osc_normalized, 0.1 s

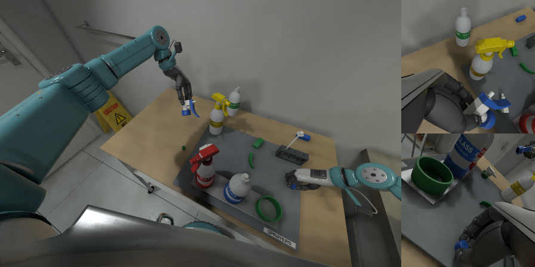R 365 -315 851, 0 0 -100, 30 95 0, 10, tips 15 31 124, 21 58 126, 4 54 125. L 541 163 1052, -69 -25 -67, -72 33 62, 13, tips 16 -32 124, 21 -60 125, 3 -59 125. Base. Camera 128 15 1397, 61 12 -78, 20 -98 0

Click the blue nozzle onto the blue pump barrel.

[0.000, 0.000, 0.006, 0.000, 0.000, 0.000, 1.00, 0.000, 0.000, 0.000, 0.000, 0.000, 0.000, 0.000, 0.000, 0.000, -0.002, -0.007, -0.003, -0.007, -0.001, 0.000, 0.99, 0.000, 0.000, 0.000, 0.000, 0.000, 0.000, 0.000, 0.000, 0.000, 0.000, 0.000, 0.000]
